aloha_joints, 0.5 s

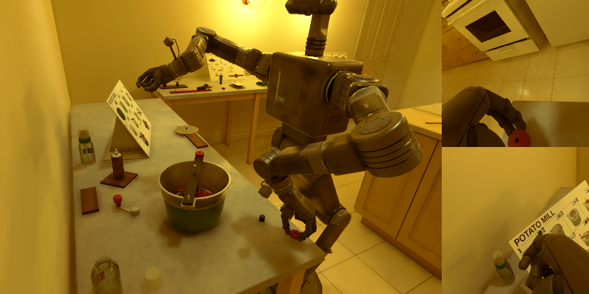R joints 120 57 -117 123 -137 86 -17, 526 -296 333, 74 20 -64, 25 -97 0, 27, tips 16 17 106, 16 76 107, 6 44 74, -10 40 66, -22 39 60. L joints 89 49 -127 125 -97 92 27, 235 298 37, 0 0 -100, 63 -78 0, 21, tips 15 -28 124, 25 -64 125, 6 -66 125, -10 -40 61, -21 -40 55. Torso joints 378. Base. Camera 722 721 584, -43 -80 -43, -89 45 5
[1.550, 0.855, -2.224, 2.175, -1.688, 1.613, 0.470, 0.22, 0.015, -0.028, 0.124, 0.025, -0.064, 0.125, 0.006, -0.066, 0.125, -0.010, -0.040, 0.061, -0.021, -0.040, 0.055, 2.089, 0.992, -2.051, 2.147, -2.395, 1.494, -0.303, 0.29, 0.016, 0.017, 0.106, 0.016, 0.076, 0.107, 0.006, 0.044, 0.074, -0.010, 0.040, 0.066, -0.022, 0.039, 0.060, 0.378, 0.000, 0.000, 0.000]

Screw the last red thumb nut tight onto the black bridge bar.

[1.593, 0.877, -2.204, 2.212, -1.648, 1.652, 0.469, 0.07, 0.017, -0.048, 0.118, 0.023, -0.052, 0.122, 0.006, -0.056, 0.121, -0.011, -0.042, 0.057, -0.021, -0.041, 0.052, 2.089, 0.991, -2.051, 2.146, -2.395, 1.494, -0.303, 0.29, 0.016, 0.017, 0.106, 0.017, 0.077, 0.107, 0.006, 0.044, 0.074, -0.010, 0.040, 0.066, -0.021, 0.039, 0.060, 0.378, 0.000, 0.000, 0.000]
